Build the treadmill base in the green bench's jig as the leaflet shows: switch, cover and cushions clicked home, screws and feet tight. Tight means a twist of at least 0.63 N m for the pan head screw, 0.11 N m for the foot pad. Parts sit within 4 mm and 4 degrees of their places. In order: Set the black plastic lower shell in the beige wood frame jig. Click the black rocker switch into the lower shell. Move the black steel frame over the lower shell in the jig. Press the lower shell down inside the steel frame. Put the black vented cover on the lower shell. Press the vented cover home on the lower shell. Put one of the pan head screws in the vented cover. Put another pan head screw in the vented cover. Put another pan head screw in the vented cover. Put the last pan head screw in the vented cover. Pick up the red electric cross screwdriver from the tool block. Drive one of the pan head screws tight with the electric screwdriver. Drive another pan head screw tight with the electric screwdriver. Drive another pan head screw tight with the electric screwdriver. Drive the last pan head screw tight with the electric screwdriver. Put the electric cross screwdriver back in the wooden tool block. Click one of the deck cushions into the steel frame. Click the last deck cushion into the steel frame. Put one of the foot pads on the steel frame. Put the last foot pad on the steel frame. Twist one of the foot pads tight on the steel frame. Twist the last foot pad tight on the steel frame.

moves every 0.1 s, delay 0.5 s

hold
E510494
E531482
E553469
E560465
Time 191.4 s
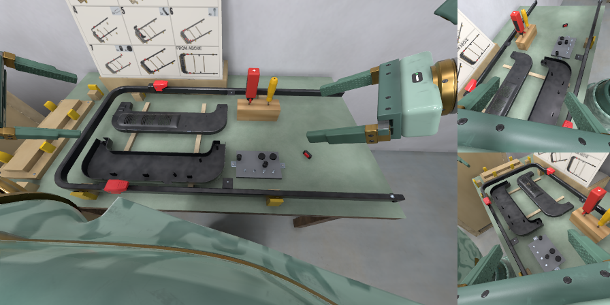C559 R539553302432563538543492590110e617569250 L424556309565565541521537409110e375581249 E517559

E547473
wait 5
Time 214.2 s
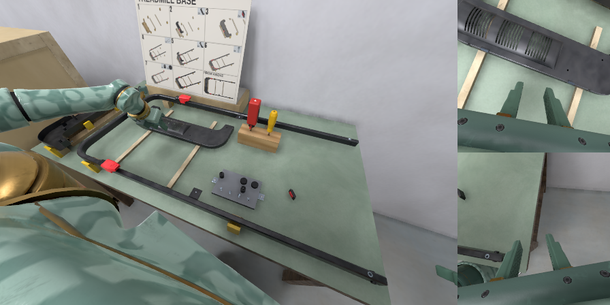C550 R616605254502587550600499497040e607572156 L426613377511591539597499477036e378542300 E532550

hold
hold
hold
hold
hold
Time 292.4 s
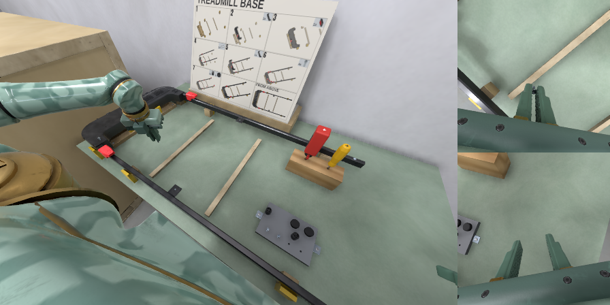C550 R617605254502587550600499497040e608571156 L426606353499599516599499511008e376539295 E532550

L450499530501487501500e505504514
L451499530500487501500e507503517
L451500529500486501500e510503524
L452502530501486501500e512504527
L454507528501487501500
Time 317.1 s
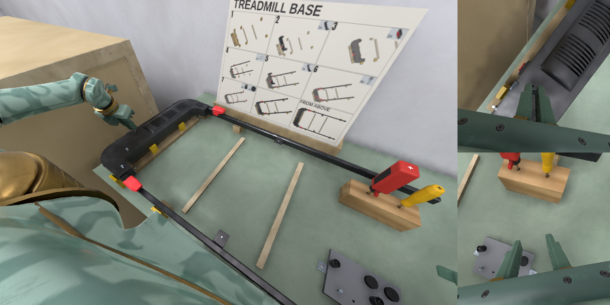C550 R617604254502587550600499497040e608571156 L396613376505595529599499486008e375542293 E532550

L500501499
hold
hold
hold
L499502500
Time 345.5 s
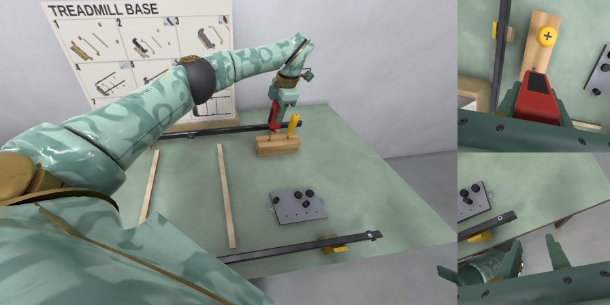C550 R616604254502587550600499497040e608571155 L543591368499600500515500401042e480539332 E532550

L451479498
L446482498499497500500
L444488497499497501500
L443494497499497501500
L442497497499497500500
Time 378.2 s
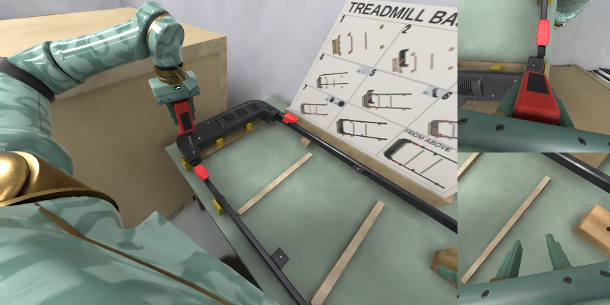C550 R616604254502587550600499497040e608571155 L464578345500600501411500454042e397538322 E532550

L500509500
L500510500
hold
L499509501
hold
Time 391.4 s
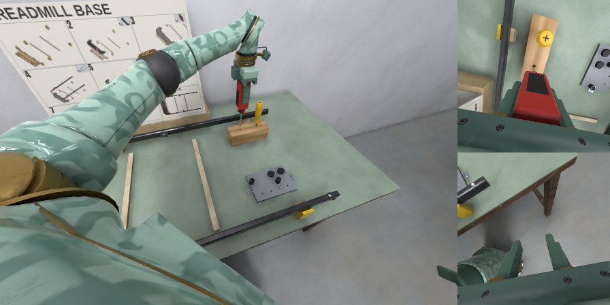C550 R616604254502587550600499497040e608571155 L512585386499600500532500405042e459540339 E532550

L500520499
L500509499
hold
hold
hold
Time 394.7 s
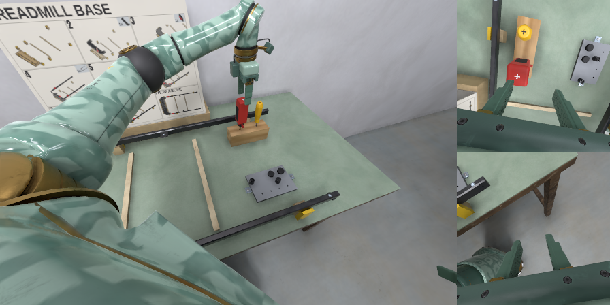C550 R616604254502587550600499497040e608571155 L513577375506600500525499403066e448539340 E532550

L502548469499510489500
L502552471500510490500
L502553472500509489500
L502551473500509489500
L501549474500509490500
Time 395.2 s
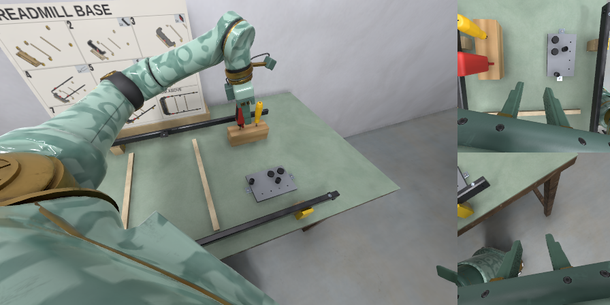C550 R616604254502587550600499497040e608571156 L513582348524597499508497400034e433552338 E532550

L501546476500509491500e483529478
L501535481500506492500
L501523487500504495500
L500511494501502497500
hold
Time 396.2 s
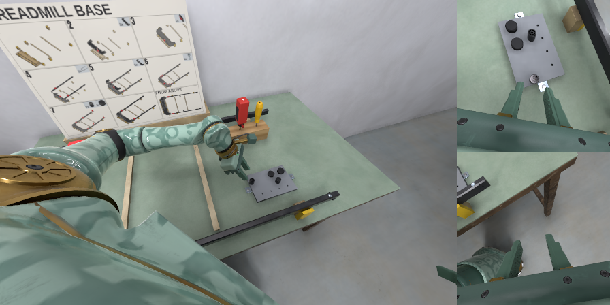C550 R617604254502587550600499497040e608571156 L515624325550586489479500402034e416581321 E532550

L504508499
L507513498
L510517498
L511518497
L509516498
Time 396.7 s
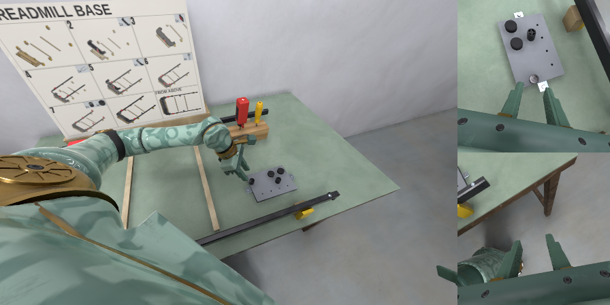C550 R617604254502587550600499497040e608571156 L515624325550586489479500402034e416581321 E532550

L507512498
L505508498
L502504499
hold
hold
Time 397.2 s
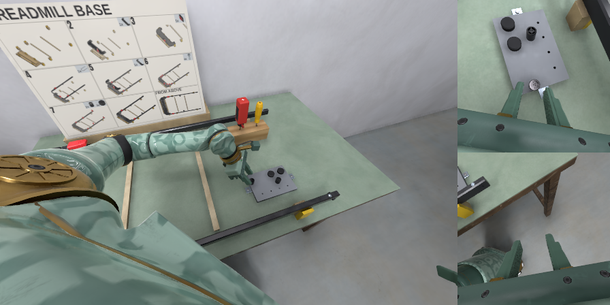C550 R616604254502587550600499497040e608571156 L519631324550586489479499402034e420585320 E532550

L500499500500500500466
hold
hold
hold
hold
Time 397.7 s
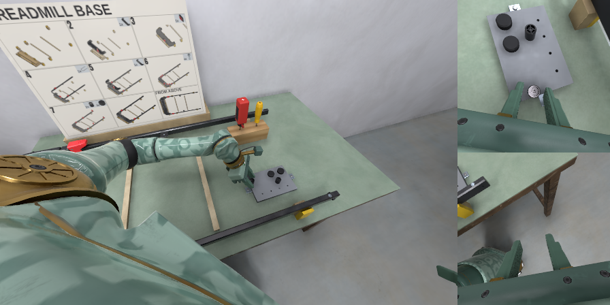C550 R617604254502587550600499497040e608571156 L521635323550586489479499402034e422587320 E532550

hold
hold
hold
L500500500
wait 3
R495499505500498500500 L500496500
R488499512500494500500 L500492500
R478499523501490500500 L500488501
R470499532501486500500e517503531 L500487500
R464499538501483500500e514515543 L500491500
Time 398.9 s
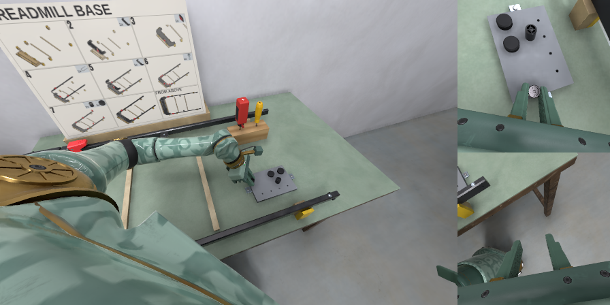C550 R616604254502587550600499497040e608571156 L521635323550586489479499402017e423587320 E532550

R461499541501481501500e509524551
R459499542501481501500e505525556
R459499543501481500495e502522558
R459499543501481500500e498518559
R460500542500480501500
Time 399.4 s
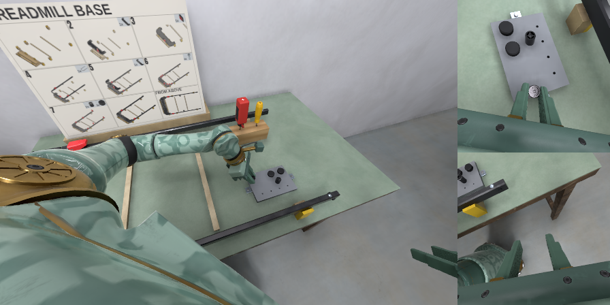C550 R607604264495587550599499513040e613569163 L522630323550586489479500402017e423585321 E532550

R460504540500481501500
R461509540501481501500
R462516538501481500500
R463521537501481500500
R464524536501481500500e477510543
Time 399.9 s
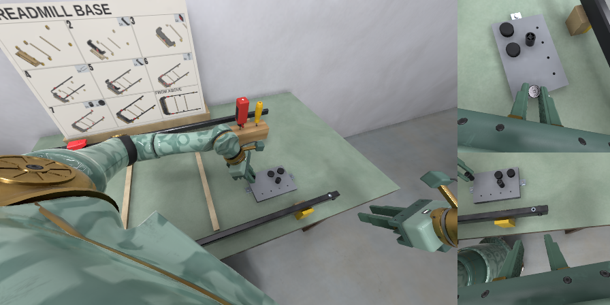C550 R586604286478586546589499545035e616581192 L522630323550586489479499402017e423585321 E532550

R465525536501481501500
R467524534501482501500
R470522531501484500500
R477517523501488500500
R484511515501492500500
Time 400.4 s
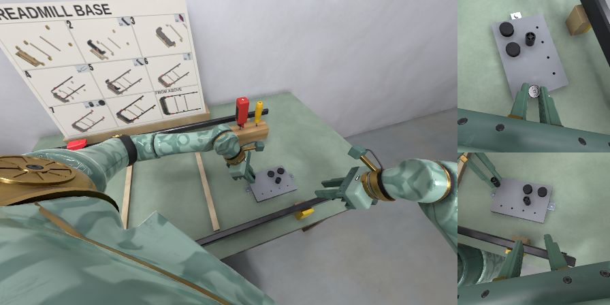C550 R567612306464586535569499572035e610585218 L522630323550586489479499402017e423585321 E532550

R492505508
hold
R499500500500500500500
hold
hold
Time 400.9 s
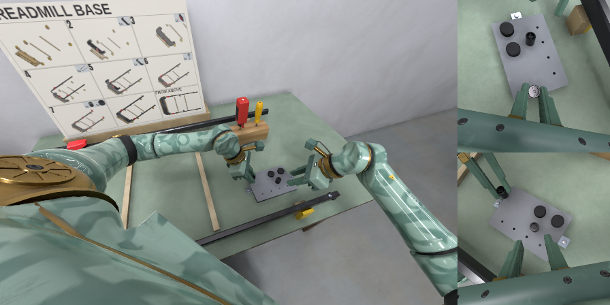C550 R553623321455586524547500588035e598586237 L522630323550586489479499402017e423585321 E532550

R498503500
R496508501
R493513503
R491516505
R490517505
R492516504
R493512502
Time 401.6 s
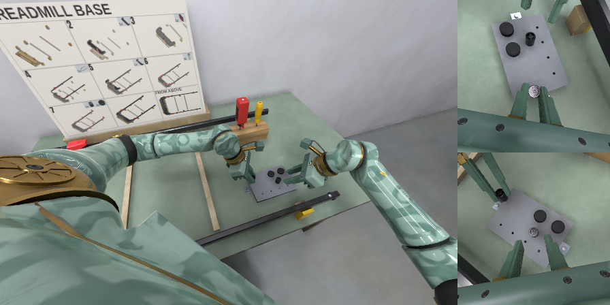C550 R551624323454586524545499589035e596586240 L522630323550586489479499402017e423585321 E532550

R496508502
Re495505500
R499501500
hold
R500499500500500500465
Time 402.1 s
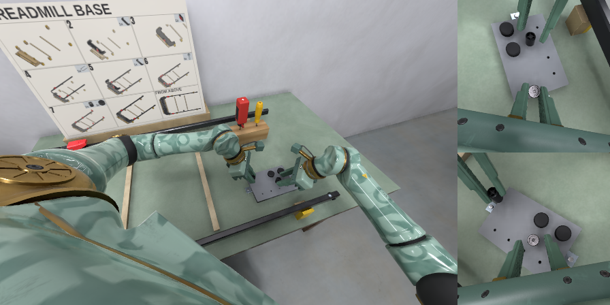C550 R547632325454586523545499589035e591589242 L522630323550586489479499402017e423585321 E532550

hold
hold
R500500499
hold
hold
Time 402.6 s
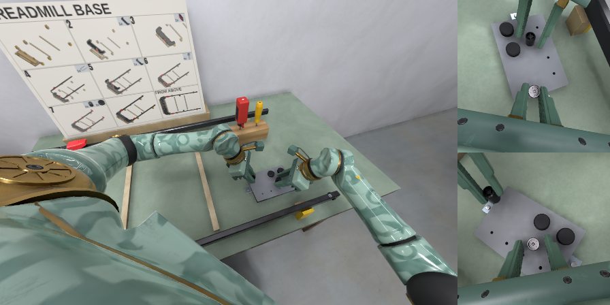C550 R546634325454586524545499589035e589590242 L522630323550586489479499402017e423585321 E532550

hold
R500496500 L495497505500498500500
R500492500 L490493511500494500500
R499488500 L482489520500490500500
R499485499 L476485528500486500500
R500482500 L470482533500483499500
R500479500 L466481534500481500500
R499470500 L464480533501481500500
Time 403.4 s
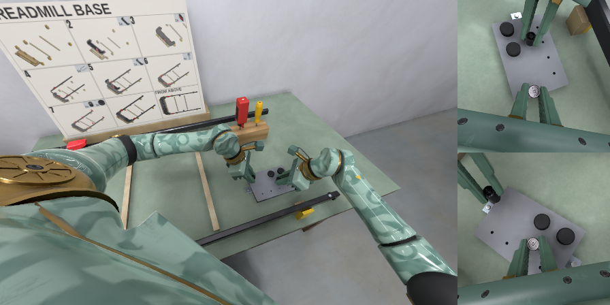C550 R546634325454586524545499589017e589590242 L521630324550586490480499402017e422585321 E532550

R500462500 L463480532500481500500
R500466499 L464481530500482500500
R500476499 L467483527500484500500
R500487500 L475487520501487500500
R500495500 L484491513500491500500
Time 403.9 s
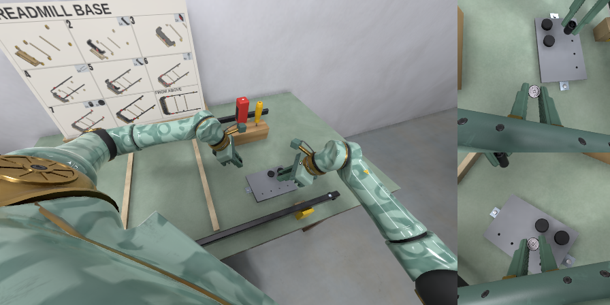C550 R546626325454586524545499589017e592587243 L508622338551586503506499400017e410577320 E532550

L492495506
hold
hold
hold
B498502500
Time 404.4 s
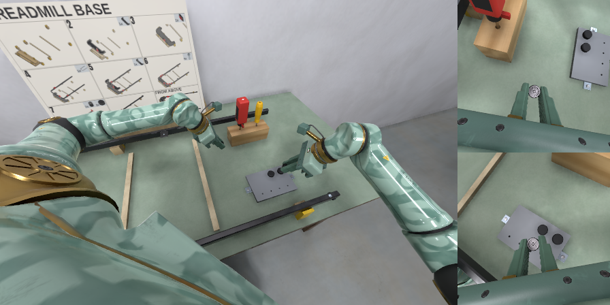C550 R546612325454586524545499589017e595581245 L491613353548586518536500407017e397566316 E532550

B492507500
B483514500
B474520500
B468525501
B465528501
B465528501
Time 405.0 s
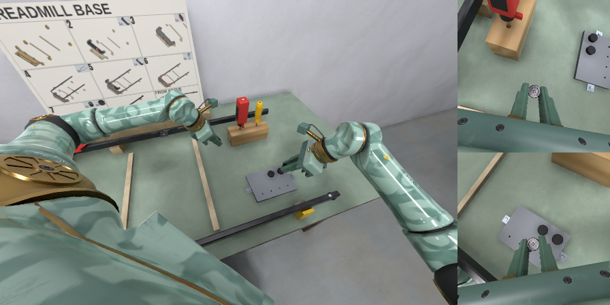C550 R546612325454586523545499589017e595581245 L489612354547586519539499408017e396565316 E532550

B468526501
B473522501
B480516500
B489508500
hold
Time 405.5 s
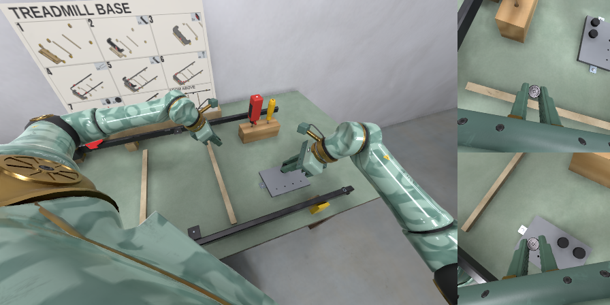C550 R546612325454586524545499589017e595581246 L489612354548586519539499408017e396565316 E532550

hold
hold
hold
hold
hold
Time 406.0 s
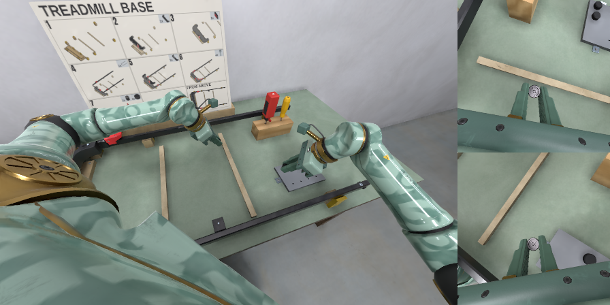C550 R546612325455586524545499589017e596581246 L489612354548586519539499408017e397565316 E532550

L495500504500498500500
L489501509500496500500
L480502517500493500500
L472503523500490500500
L465504529500487500500
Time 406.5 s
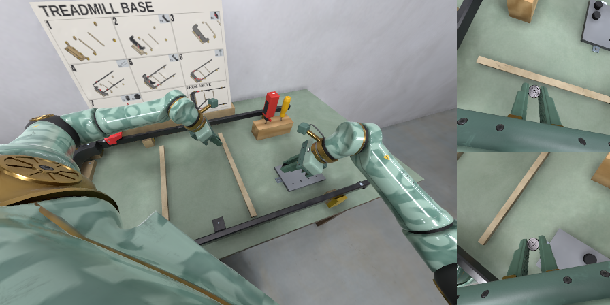C550 R546612325454586524545499589017e595581246 L489612354548586519539499408017e396565316 E532550

L462505532500486501500
L461505534501486501500
L461505534501486500500
L463504531501487500500
L468503527501488500500
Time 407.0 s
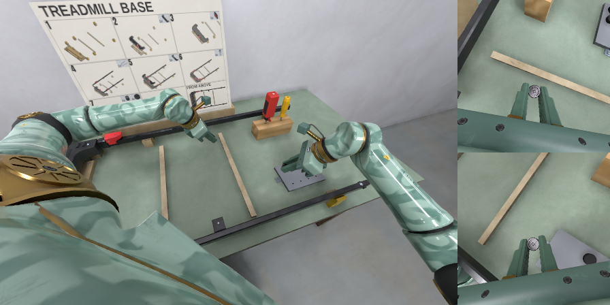C550 R546612325454586524545499589017e595581246 L482613361545586523547499412017e393562314 E532550

L477503520500491501500
L485502513500494501500
L492500506
L496500502
hold
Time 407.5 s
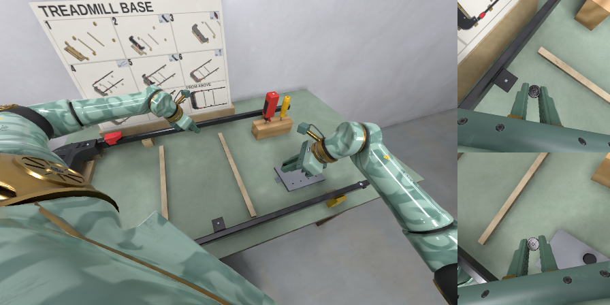C550 R546612325454586524545499589017e595581246 L462616378538586534567499426017e388555312 E532550

hold
hold
L502500501
L505501504
L507502507500500499500
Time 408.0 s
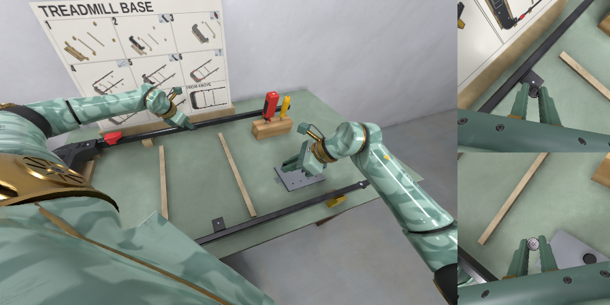C550 R546612325454586523545499589017e595581246 L455617385534586538574500433017e388555311 E532550

L507503507
L505504505
L503506502501500500500
L501508501
L500509500
L500510499
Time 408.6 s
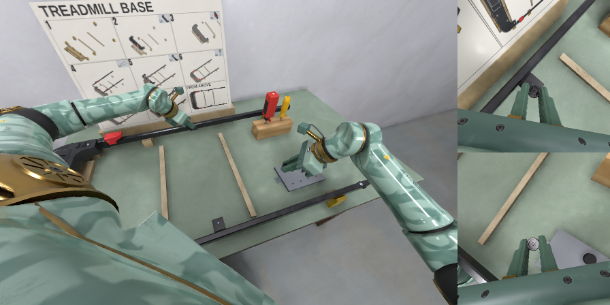C550 R546612325454586524545499589017e595581246 L456617386535586538574500432017e390558312 E532550

L500512499
hold
hold
L501508499
L501505499
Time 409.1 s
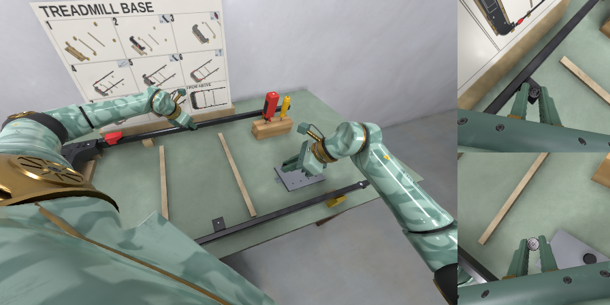C550 R546612325454586524545499589017e595581246 L458620388535585539574500433018e392561314 E532550

L501501499
L501498499
L501497499
hold
hold
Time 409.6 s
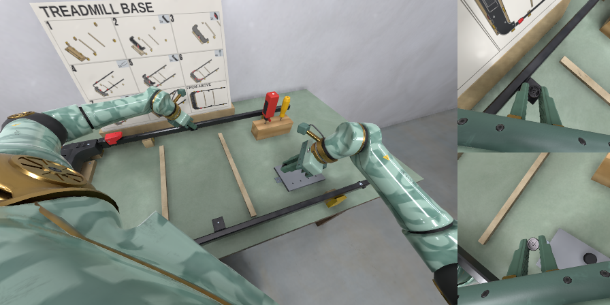C550 R546612325454586524545499589017e595581246 L458620388535585539574500433018e391561313 E532550

L501498499
L501499499499500500512
L501500499
hold
hold
hold
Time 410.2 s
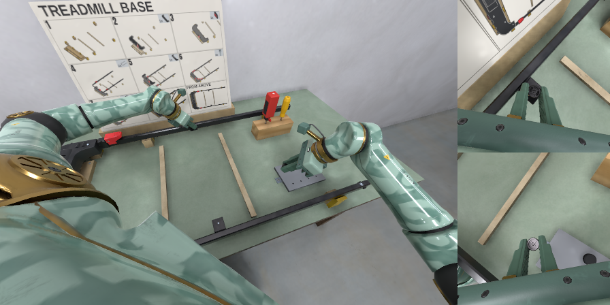C550 R546612325454586523545499589017e595581245 L458620388535585539574500433018e391561313 E532550

hold
hold
hold
L499499499
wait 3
R494500494500498500500 L498495498
R485501488500495500500 L496490496
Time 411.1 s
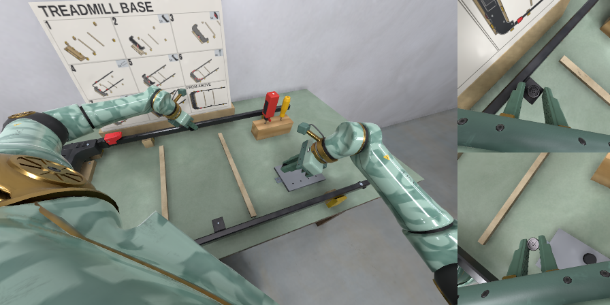C550 R546612325454586523545499589017e595581246 L458620388535586538574500433030e392561313 E532550

R473502479500490500500 L494485493
R464502471500486500500 L494485492
R458503465500483500500 L495489494
R455503463500483501500e491510500 L498494497
R453503462500482501500e488510502
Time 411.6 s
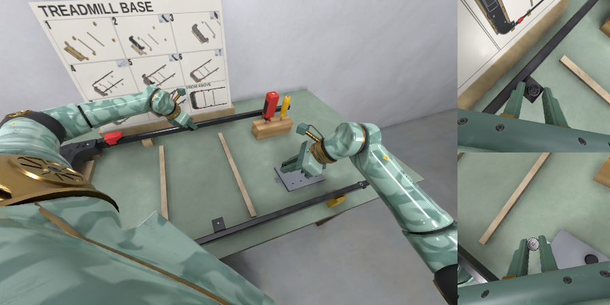C550 R544612324454586523543499590017e595581245 L457618387535586538574500433030e391560313 E532550

R453503462500482500500e486508504 L500499500
R454503461499482500500e485506506
R455503462499482500500e483506508
R457503464500483500500
R461503467500485500500
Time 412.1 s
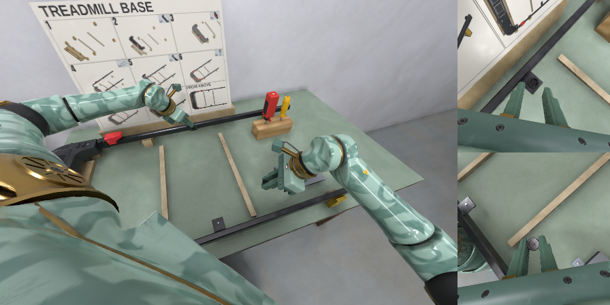C550 R525613308450586511518499598017e593584245 L455613385535586538574500433030e388554311 E532550

R471502475499489501500
R482501484499492501500
R491501491
R496500496
R499499499500500500500
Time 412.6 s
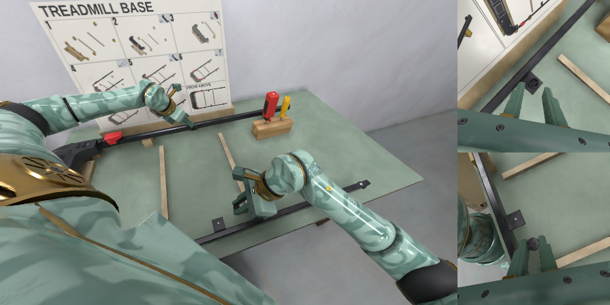C550 R501616289449586495487499599017e585588248 L455613385535586538574500433030e388554311 E532550

R500499500
hold
hold
R497501499
R494502498
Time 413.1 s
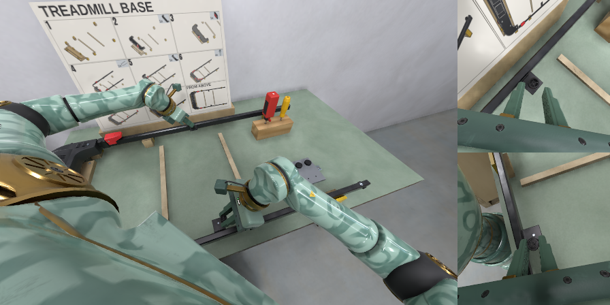C550 R494616283450586489478499597017e580588250 L455613385535586538574500433030e388554312 E532550

R491503497
R490504497
R493505498
R497506499
R499508500
R500509500
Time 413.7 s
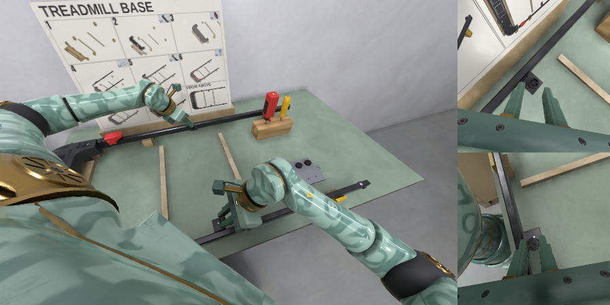C550 R493617282450586489478499597017e580589250 L455613385535586538574500433030e388554312 E532550

R500510499e497506496
R500512499e497507496
Re498505497
hold
R500511499
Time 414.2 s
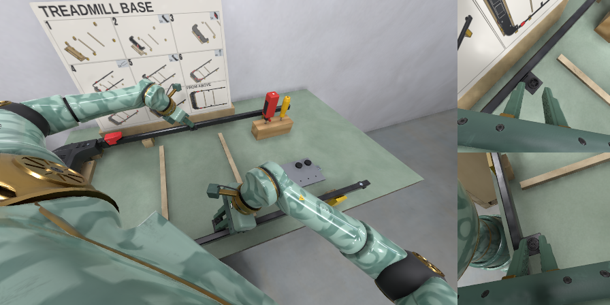C550 R490619282449585489477499597018e577590250 L455613385535586538574500433030e388554312 E532550

hold
hold
R500508499
R500505499
R500501499
R500498499
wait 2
R500499499
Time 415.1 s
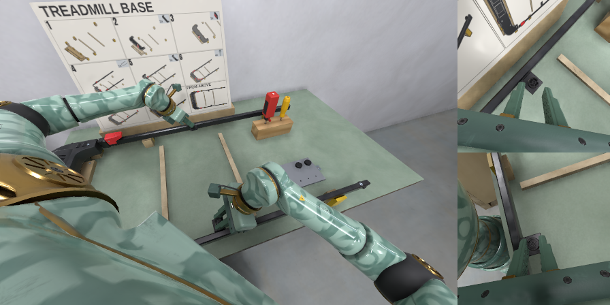C550 R490619282448585489477499597018e577591250 L455613385535586538574500433030e388554312 E532550

R500500499501500499512
hold
hold
hold
hold
hold
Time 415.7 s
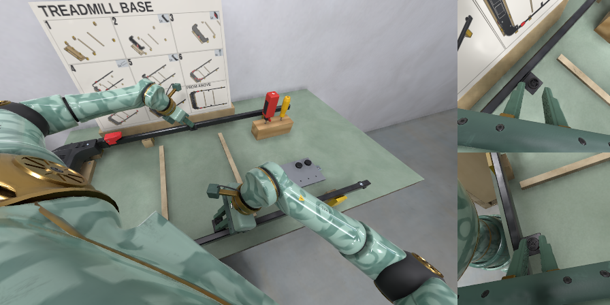C550 R490619282449586489478499597018e577590250 L455613385535586538574500433030e388554311 E532550

R503495500 L503497495500501500500
R506490501 L506494491500503500500
R509485502 L512489484500506500500
R511483503 L516486478500508500500
R513488505500499499500 L518485476500508501500
R516495510500499497500e507492503 L518485476500508501500
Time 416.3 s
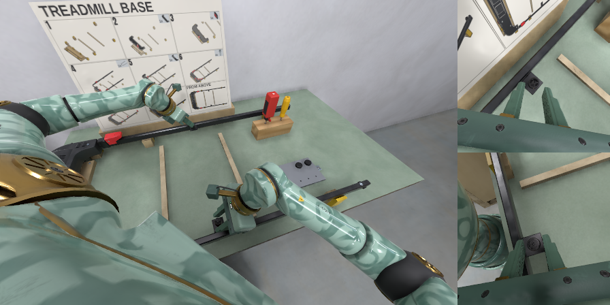C550 R490619282450586490478499597030e577590250 L455613385535586538574500433030e388554311 E532550

R526499517501499494500e510488504 L514488481500507500500
R536500523502499492500 L509492487499505500500
R544499528503499490500 L505496493
R547499531503498490500
R546499530503498490500
